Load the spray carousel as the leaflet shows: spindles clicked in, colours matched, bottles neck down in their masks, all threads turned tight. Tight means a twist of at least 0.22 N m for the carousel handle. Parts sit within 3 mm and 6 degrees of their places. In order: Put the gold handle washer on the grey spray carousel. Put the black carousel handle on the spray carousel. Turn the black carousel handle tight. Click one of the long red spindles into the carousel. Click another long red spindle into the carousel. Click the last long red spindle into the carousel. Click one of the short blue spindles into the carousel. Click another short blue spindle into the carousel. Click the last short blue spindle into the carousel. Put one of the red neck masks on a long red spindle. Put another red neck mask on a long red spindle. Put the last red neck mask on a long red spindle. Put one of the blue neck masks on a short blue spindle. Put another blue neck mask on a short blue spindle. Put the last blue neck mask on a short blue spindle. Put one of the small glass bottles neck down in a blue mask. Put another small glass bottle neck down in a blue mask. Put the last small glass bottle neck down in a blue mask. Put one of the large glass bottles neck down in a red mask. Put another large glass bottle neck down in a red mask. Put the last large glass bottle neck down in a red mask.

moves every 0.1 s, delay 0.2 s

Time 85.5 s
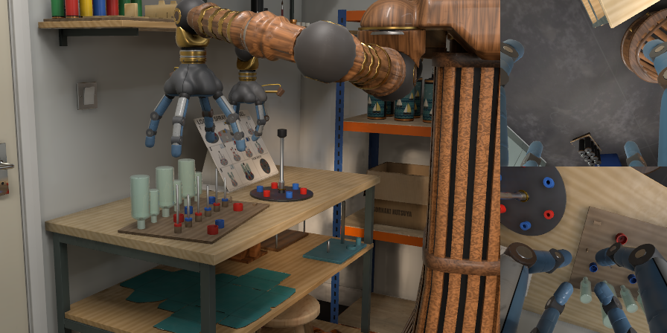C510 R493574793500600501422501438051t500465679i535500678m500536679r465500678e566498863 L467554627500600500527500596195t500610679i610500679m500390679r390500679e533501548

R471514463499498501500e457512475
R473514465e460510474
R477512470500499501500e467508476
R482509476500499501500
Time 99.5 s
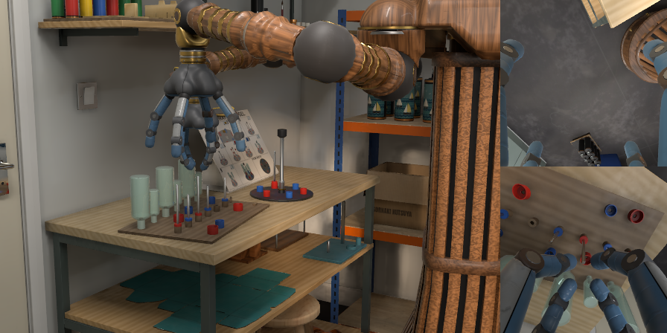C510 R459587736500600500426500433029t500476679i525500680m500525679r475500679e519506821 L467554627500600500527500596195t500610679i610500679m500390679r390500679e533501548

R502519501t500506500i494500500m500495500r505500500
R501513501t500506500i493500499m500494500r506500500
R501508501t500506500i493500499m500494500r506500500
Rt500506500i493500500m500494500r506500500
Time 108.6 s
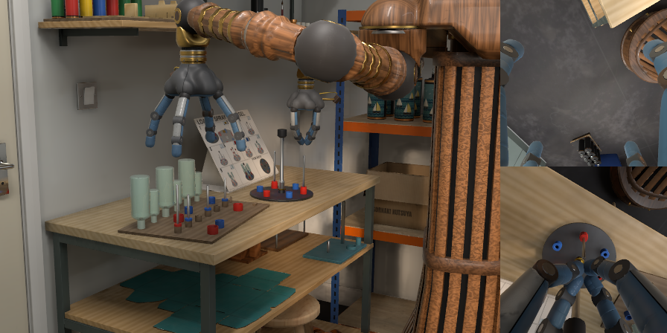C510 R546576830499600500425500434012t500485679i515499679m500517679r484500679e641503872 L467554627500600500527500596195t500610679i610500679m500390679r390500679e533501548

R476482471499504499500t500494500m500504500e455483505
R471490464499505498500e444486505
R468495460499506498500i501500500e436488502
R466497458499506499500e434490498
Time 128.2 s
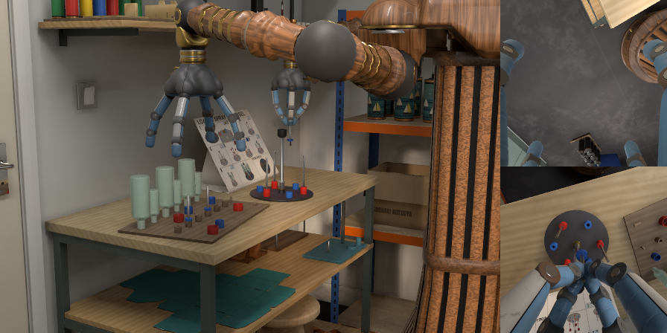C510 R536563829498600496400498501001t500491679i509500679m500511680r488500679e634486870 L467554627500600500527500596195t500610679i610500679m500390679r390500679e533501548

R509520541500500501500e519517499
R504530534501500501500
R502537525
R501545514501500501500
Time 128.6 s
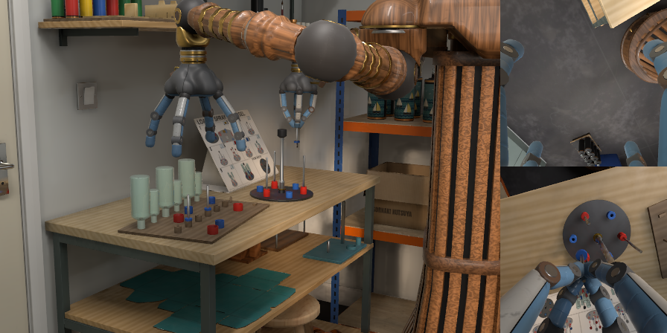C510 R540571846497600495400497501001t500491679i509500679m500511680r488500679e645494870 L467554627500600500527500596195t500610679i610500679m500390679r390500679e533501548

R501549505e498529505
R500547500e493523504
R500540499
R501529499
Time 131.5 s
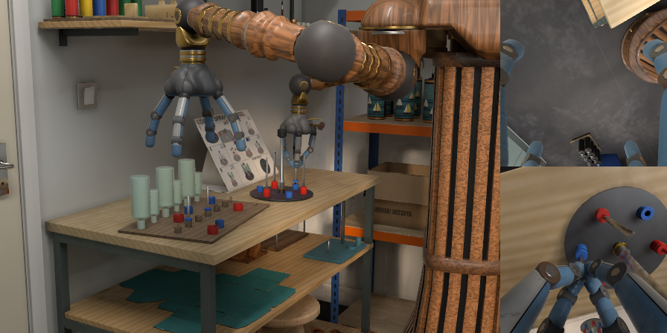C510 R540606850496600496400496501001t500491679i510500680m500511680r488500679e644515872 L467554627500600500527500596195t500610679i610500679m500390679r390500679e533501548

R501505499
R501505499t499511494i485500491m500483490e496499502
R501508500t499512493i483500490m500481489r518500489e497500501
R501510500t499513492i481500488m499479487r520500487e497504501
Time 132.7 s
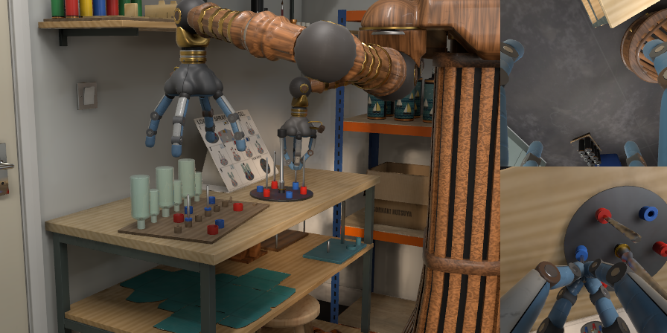C510 R540608850496600496400496501001t500491679i509500679m500511680r489500679e643515872 L467554627500600500527500596195t500610679i610500679m500390679r390500679e533502548

hold
hold
hold
R501492499t500508496i489500494m500489494r510500494
R501486500t500499500i499500500m500499500r501500500
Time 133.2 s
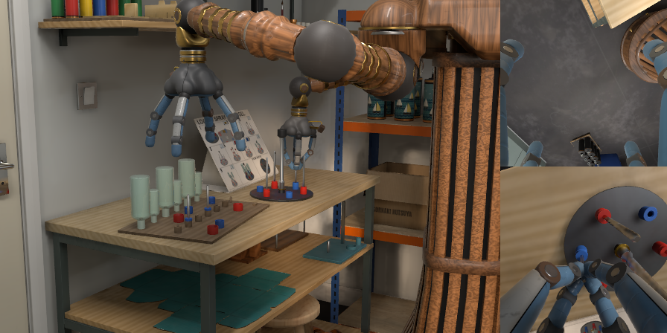C510 R540607850496600496400496501001t500491679i509500679m500511680r488500679e643514872 L467554627500600500527500596195t500610679i610500679m500390679r390500679e533501548

R501476499i501500500m500501500r499500500
R501467499t500499499i501500499m500501499r499500499
R501460499t500497499i504500499m500503499r497500499e501477499
R501455500t500492499i509500499m500507499r491500500e500473498
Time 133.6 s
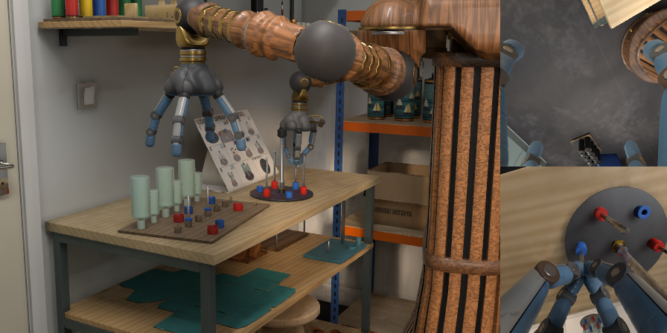C510 R540598850495600497400495501004t500489680i511500680m501513680r487500679e644510872 L467553627500600500527500596195t500610679i610500679m500390679r390500679e533501548

R500451499t500487500i513500500m500512500r486500501e500471497
R499450497t500486500i515500500m499514499r485500500e498472496
R495450492500501499500m499510500r491500500e491470497
R491454485500502499500r497500500e486474499
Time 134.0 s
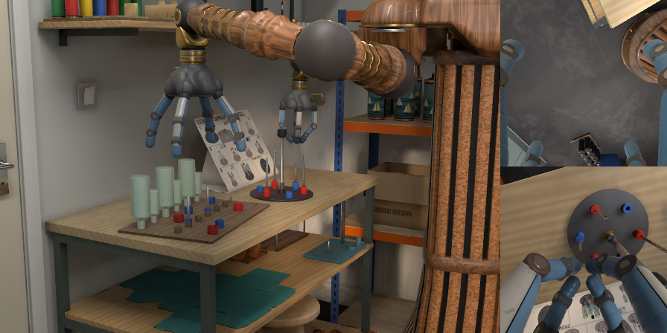C510 R540577849495600497400495501026t500476679i522500679m500523679r475500679e646497870 L467554627500600500527500596195t500610679i610500679m500390679r390500679e533501548

R484463477500503500500e478478501
R478472471499505500500m500501500e469478502
R472484466499507500500e459481503
R468494463500509501500e453486503
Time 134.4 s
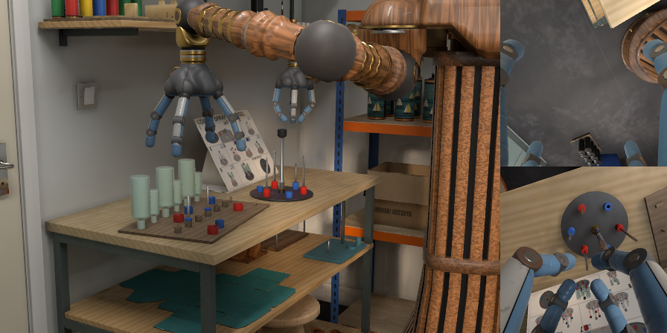C510 R533561840496600497400496506036t500472679i528500679m500528679r472500679e637486870 L467554627500600500527500596195t500610679i610500679m500390679r390500679e533501548

R466501461500510501500e449490502
R466505461500511501500e446492500
R466508461500512501500e445493498
R467510460500512501500e443495495
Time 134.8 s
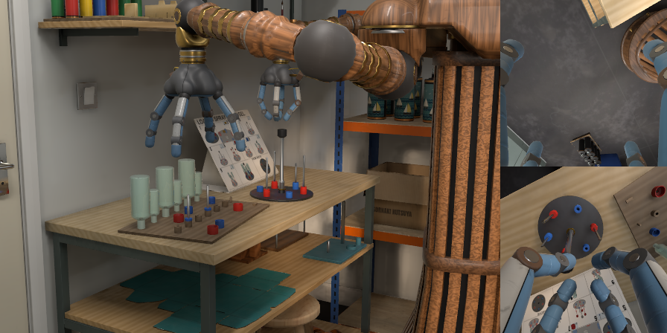C510 R518560824495600499402495521036t500472679i528500679m500528679r472500679e615480870 L467554627500600500527500596195t500610679i610500679m500390679r390500679e533501548

R468512460500511500500e441501493
R470515461501511500500e440519495
R471519460501512499500e440522493
R472521460500512499500
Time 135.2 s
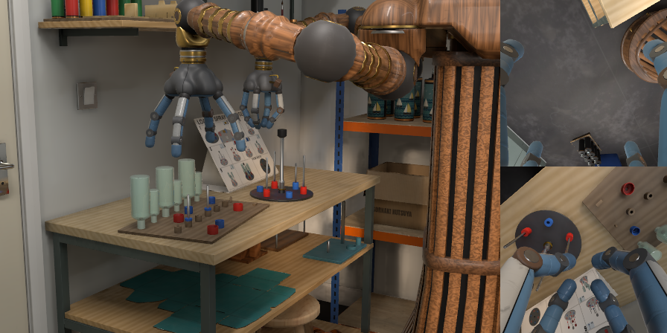C510 R504566806496600501408496538036t500472679i528500679m500528679r472500679e590481868 L467554627500600500527500596195t500610679i610500679m500390679r390500679e533501548

R472520460500512499500
R473520460500512499500
R473521460500512499500e446510474
R472521460500512499500e448510471
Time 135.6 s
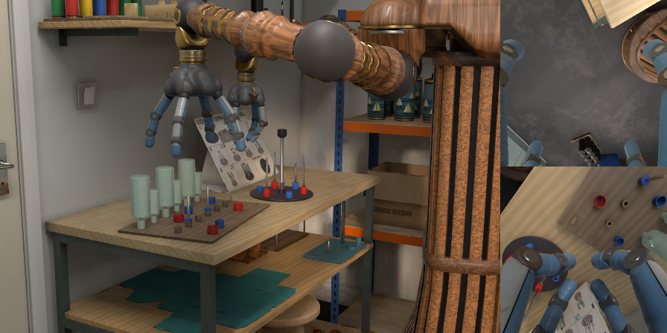C510 R491576788500600502417499555036t500472679i528500679m500528679r472500679e564487860 L467554627500600500527500596195t500610679i610500679m500390679r390500679e533501548

R472520460500512499500e451513470
R473520461500512499500e455517470
R473520461499511499500e458517468
R473519462499510499500
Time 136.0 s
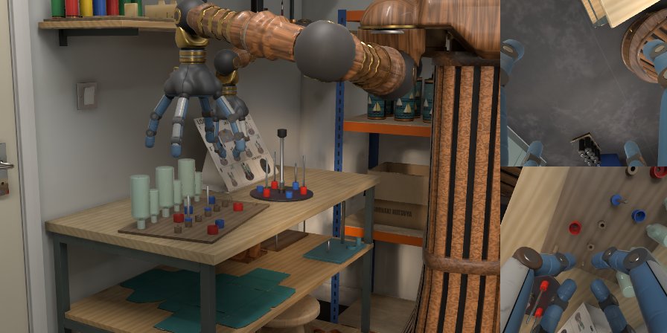C510 R479585770503600503428501570036t500472679i528500679m500528679r472500679e542492846 L467554627500600500527500596195t500610679i610500679m500390679r390500679e533501548

R476516465498509500500
R480514471498508501500
R487510481499505501500 L502498501
R493505489499503501500e489505487
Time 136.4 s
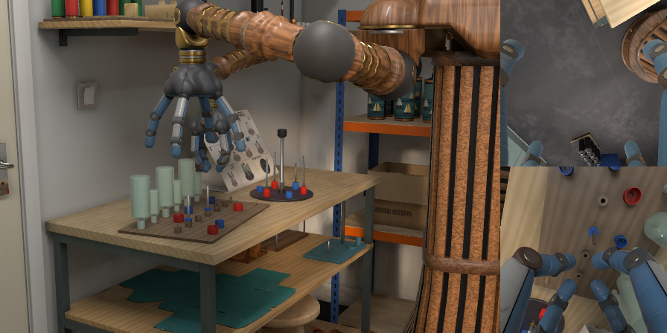C510 R468593754506600500439503579036t500472679i528500679m500528679r472500679e528499834 L467554627500600500527500596195t500610679i610500679m500390679r390500679e533501548

R497502495
hold
hold
hold
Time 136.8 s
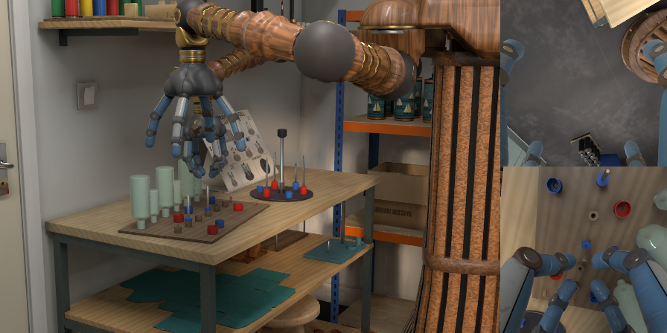C510 R465595751505600499442504581036t500472679i528500679m500528679r472500679e526500830 L467554627500600500527500596195t500610679i610500679m500390679r390500679e533501548

hold
hold
R502499502
hold
hold
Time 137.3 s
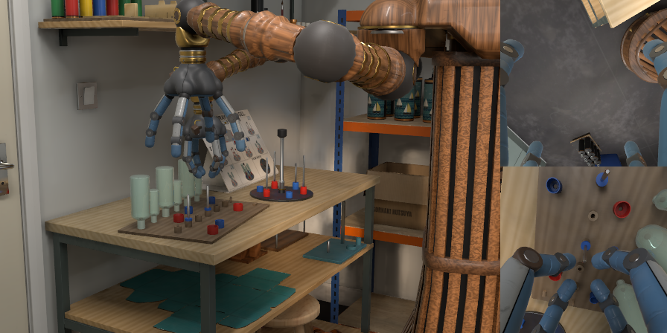C510 R465595751505600499441504581036t500472679i528500679m500528679r472500679e526500831 L467554626500600500527500596195t500610679i610500679m500390679r390500679e533501548

hold
R501503500t500505500i495500500m500495500r505500500
R501507500
R502513501t500505500i495500500m500495500r505500500
R502517502t500505500i495500500m500495500r505500500
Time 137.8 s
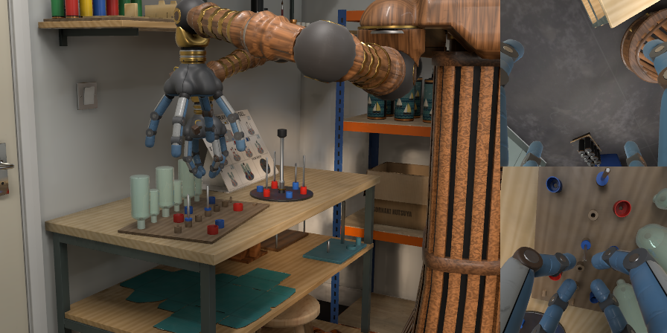C510 R465596751505600499441504581032t500475679i526500679m500526679r474500679e526501831 L467554627500600500527500596195t500610679i610500679m500390679r390500679e533501548

R501519502500500500500t500505500i495500500m500495500r505500500
R501519501t500505500i495500500m500495500r505500500e495511495
R501514500t500505500i494500500m500494500r505500500
R502508500t500505500i494500500m500494500r505500500
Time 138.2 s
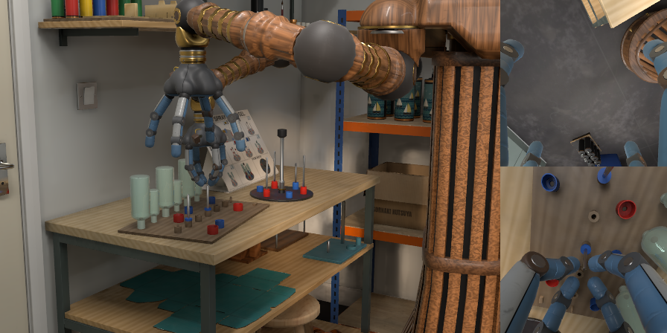C510 R465603751506600499442504581020t500481679i521500679m500520679r480500679e525506830 L467554627500600500527500596195t500610679i610500679m500390679r390500679e533501548

Rt500505500i494500500m500494500r506500500
Rt500505500i494500500m500494500r506500500
R501499501t500505500i494500499m500494499r506500499
Rt500505500i493500499m500493499r507500499
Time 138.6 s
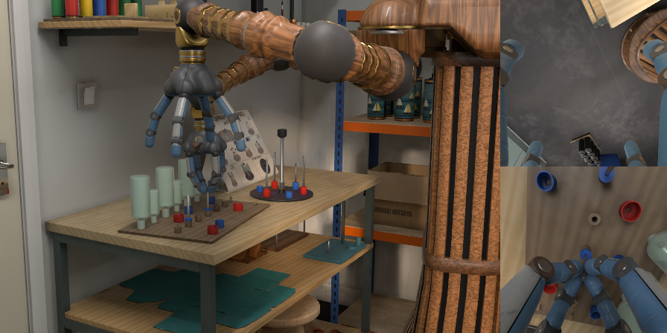C510 R466607751505600499441504581007t500487679i514500680m500514680r486500679e525507830 L467554627500600500527500596195t500610679i610500679m500390679r390500679e533501548

Rt500501499i498500499m500498499r507500499
Rt500506496i491500495m500491495r508500495
Rt500511493i484500490m501483490r515500490
Rm500484490r514500490
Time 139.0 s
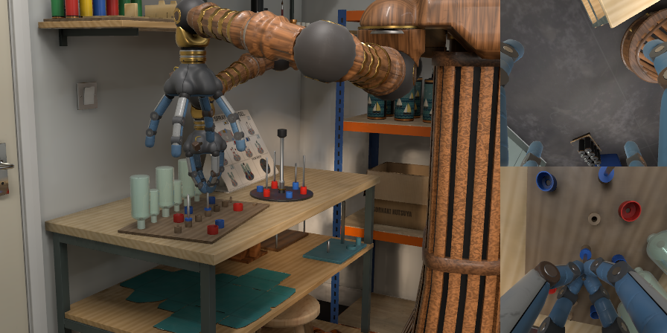C510 R465607751505600499441504581004t500489680i512500680m500512680r489500681e525507830 L467554627500600500527500596195t500610679i610500679m500390679r390500679e533501548

Rr513500492
hold
R501498501m501485491
R501495501
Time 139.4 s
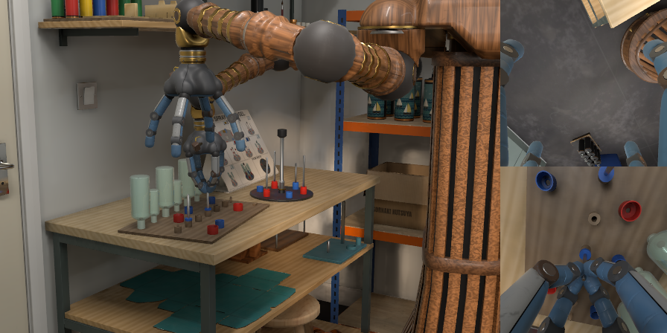C510 R465607751505600499441504581001t500490679i511500679m499511679r490500679e525507830 L467554627500600500527500596195t500610679i610500679m500390679r390500679e533501548

R502490501
R503483503
R504478507
R508476515e510485510
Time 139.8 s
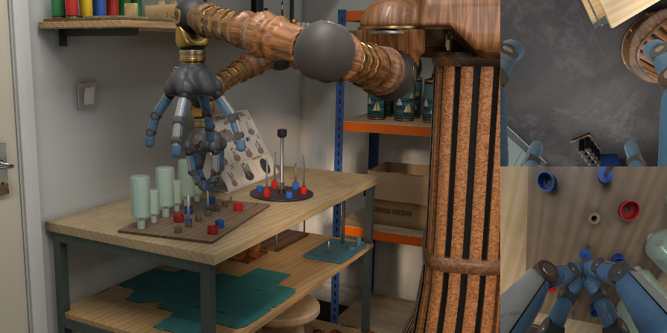C510 R466604751505600499441504581001t500490679i511500679m500511679r490500679e526505831 L467554627500600500527500596195t500610679i610500679m500390679r390500679e533501548

R512478524500501499500e516486517
R517484537i484500490r514501491e524489525
R521490545500502500500t500512493i482500489m501483489r516501490e531493531
R523492549t500510494i484500491m501485491r514501492e535493532
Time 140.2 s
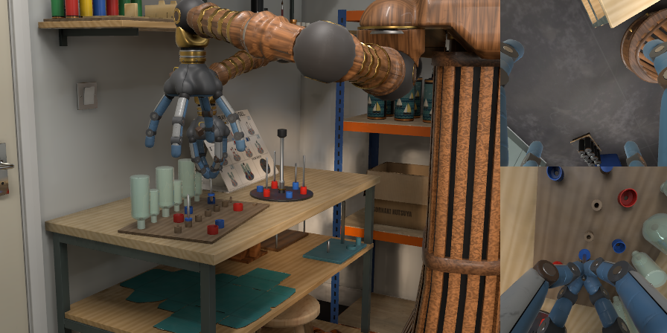C510 R469594759505600499442504581001t500490679i511500679m500511679r490500679e534499839 L467554626500600500527500596195t500610679i610500679m500390679r390500679e533501548

R524493550500502499500t500512493i482500489m501483489r516500490e536494530
R524496550t500513492i480500488m501481488r517500489e537495528
R524497550500502499500i479500487m501480487r518500488e538497526
R524497550500502499500e539498524
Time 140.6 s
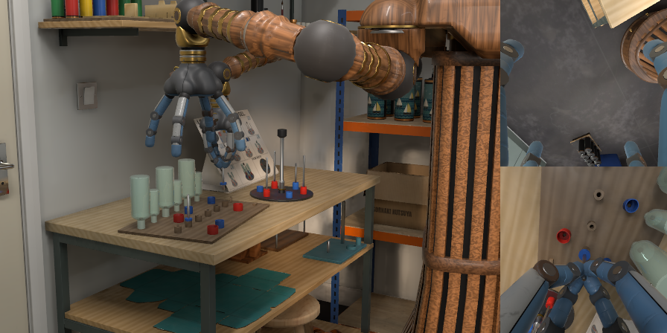C510 R479592781505600499444504583001t500490679i511500679m500511679r490500679e551495854 L467554627500600500527500596195t500610679i610500679m500390679r390500679e533501548

R524498550500502499500t500511494i482500489m502483490r515501491e540497522
R524499551t500510494i484500490m502485491r513501492e541497520
R525500551501502500500t500509495i485500491r512501493e540498517
R525502549501502500500t500510494i484500490r513500492e539500515
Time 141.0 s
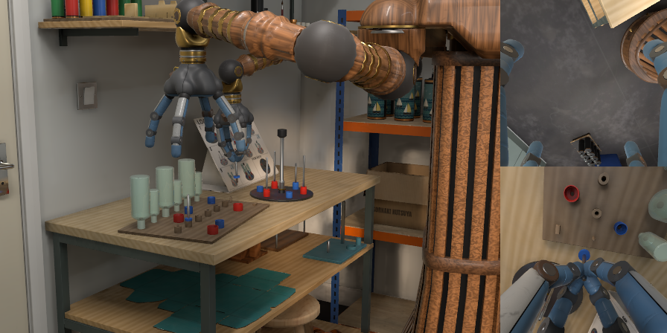C510 R489591803506600498447504584001t500490679i511500679m500511679r490500679e570494864 L467554627500600500527500596195t500610679i610500679m500390679r390500679e533501548

R525504548500502500500i485500491r513500493e538501513
R525507547i484500490r514500492e536504511
R524510545501501500500i485500491r513500493e533505509
R520513536501501500500i484500490r514501492e524507506
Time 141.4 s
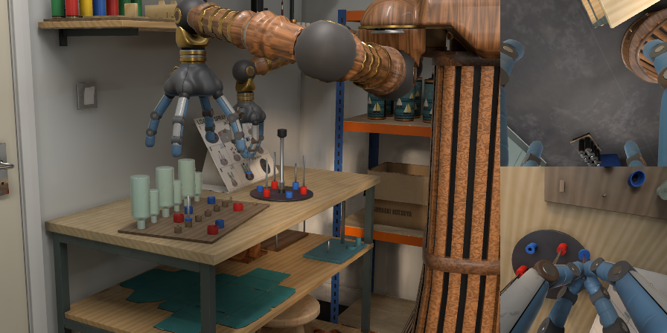C510 R499592824505600498449504586001t500490679i511500679m500511679r490500679e588494871 L467553627500600500527500596195t500610679i610500679m500390679r390500679e533501548

R515514527i485500491r513501492e516508504
R509513515500501500500t500511494i483500490m502483490r515501491
R504511507t500509494i485500491m502485491r513500492
R502506502
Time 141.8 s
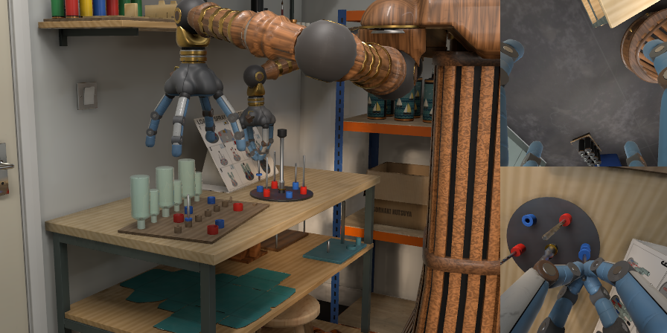C510 R507598839505600498450504586001t500490679i511500679m500511679r490500679e598497873 L467553627500600500527500596195t500610679i610500679m500390679r390500679e533501548

R501501500501500500500
R501499499
hold
hold
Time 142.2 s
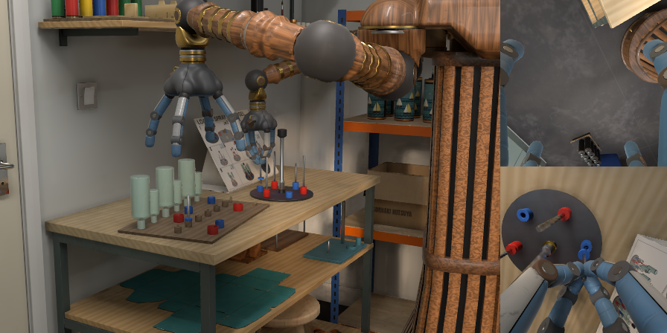C510 R507601840505600499450504587001t500490678i511500679m500511679r490500679e598498873 L467554627500600500527500596195t500610679i610500679m500390679r390500679e533501548

hold
hold
R501499499
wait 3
R500500500
R498501500
R498502500
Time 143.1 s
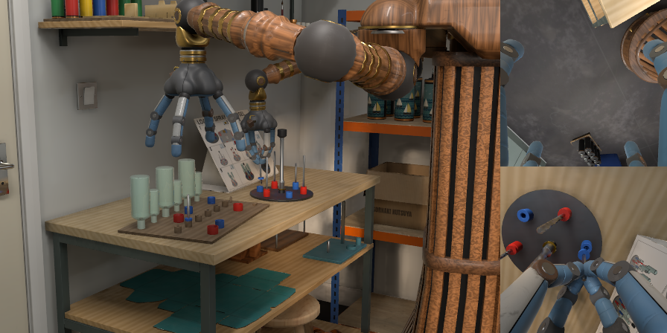C510 R507601840505600499450504587001t500490678i511500679m500511679r490500679e598498873 L467553627500600500527500596195t500610679i610500679m500390679r390500679e533501548

R498503500
R499504500
R501504500
R502505500
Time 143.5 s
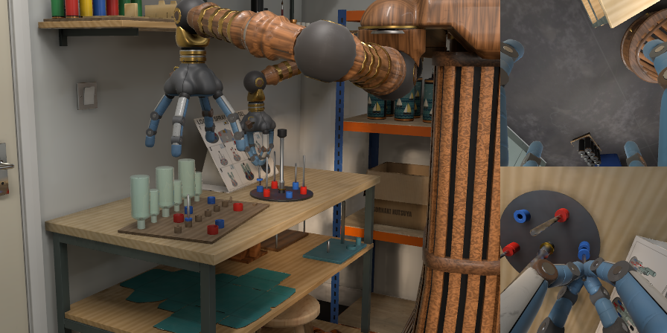C510 R506602840505600499450504587001t500490678i511500679m500511679r490500679e596500873 L467554627500600500527500596195t500610679i610500679m500390679r390500679e533501548

R503505500
R503505500
R503504499
R503504499
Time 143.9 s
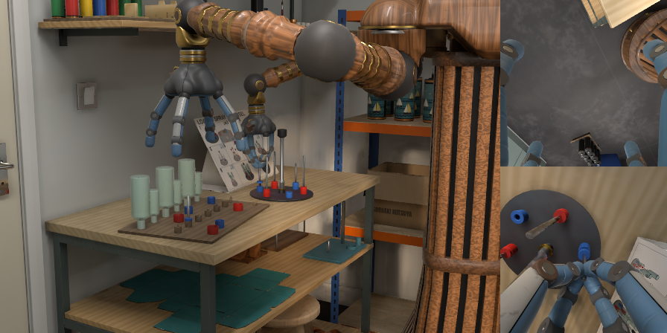C510 R506605840505600499450504587001t500490678i511500679m500511679r490500679e597501874 L467553627500600500527500596195t500610679i610500679m500390679r390500679e533501548

R503505500
R503505500
R502505500t501509496r512501493
R501505500e494501499
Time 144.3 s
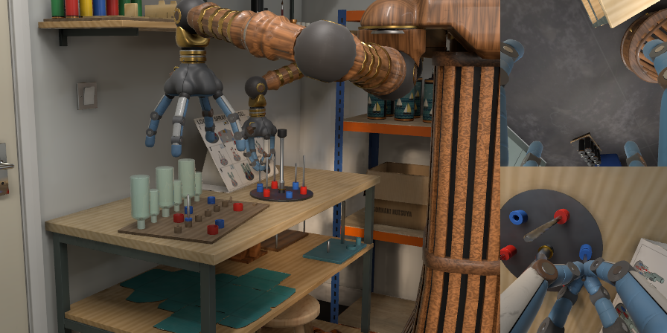C510 R507607840505600499450504587001t500490678i511500679m500511679r490500679e597503874 L467554627500600500527500596195t500610679i610500679m500390679r390500679e533501548

R501507500t501511494i483500489m502484490r514501491
R501509500t501512493i481500488m502482489r516501490
R501511500t501513492i479500487m502480488r518501489
R501500501t500513492i480500488m500480488r519500488
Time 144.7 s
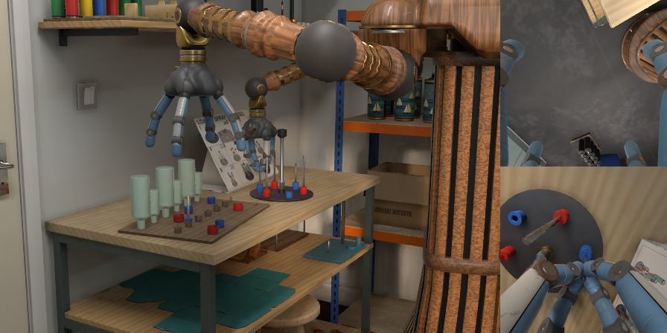C510 R507608840505600499450503587001t500490679i510500678m500511679r490500678e596502874 L467554626500600500527500596195t500610679i610500679m500390679r390500679e533501548

hold
R501501500m500479487
hold
hold
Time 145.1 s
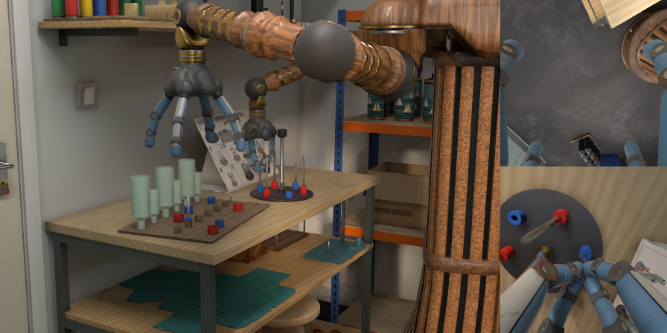C510 R507608840505600499450504587001t500490679i510500679m499511679r490499678e596503874 L467554627500600500527500596195t500610679i610500679m500390679r390500679e533501548

hold
R502498500
R502496500
hold
hold
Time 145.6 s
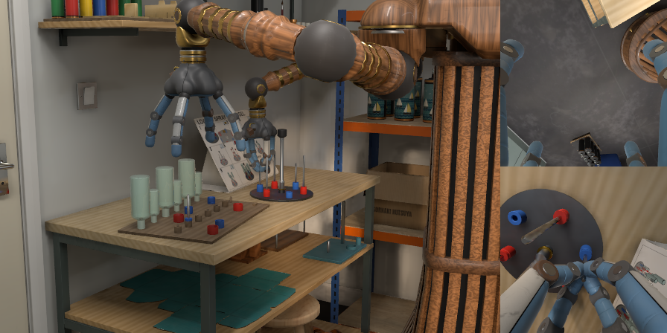C510 R507607840505600499450504587001t500490679i511500679m499511679r490500678e597502874 L467554627500600500527500596195t500610679i610500679m500390679r390500679e533501548

hold
R501493499t500507496i489500494m501489494r510500494
R501487499t500499500i499500500m500499500r501500500
R501477499i501500500m500501500r499500500
R500469498t500498500i501500499m500501499r498500500e498483497
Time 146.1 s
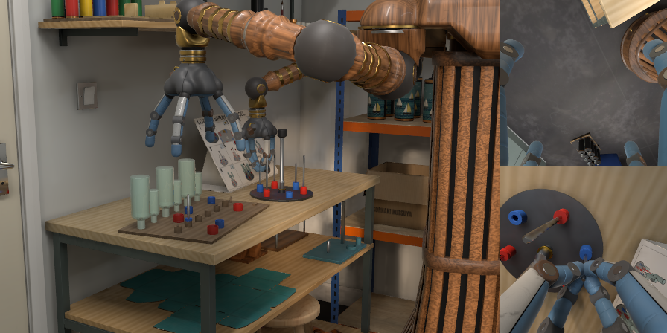C510 R507607840505600499450504587002t500490679i511500680m500512680r490500678e597502874 L467553627500600500527500596195t500610679i610500679m500390679r390500679e533501548

R496470492500499499500t500497500i503500499m500503499r497500500e492482496
R490472485t500492500i508500500m500508500r491500500e485486495
R482479476500498499500t500487500i512500500m500513500r487500500e473490493
R476486468500496500500t500487500i514500500m500514500r486500500e464495491
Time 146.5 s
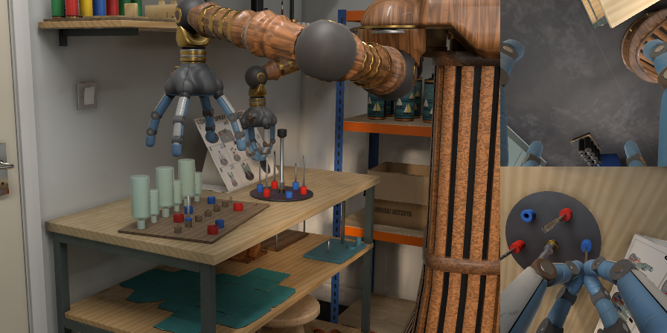C510 R506594837505600499450504586007t500487679i514500679m500513679r487499679e595494872 L467553627500600500527500596195t500610679i610500679m500390679r390500679e533501548

R474493460500496500500t500491500i510500500e460499490
R475497456500497500500e456502487
R477500453501497500500e455502485
R479501452501497501500e457504484
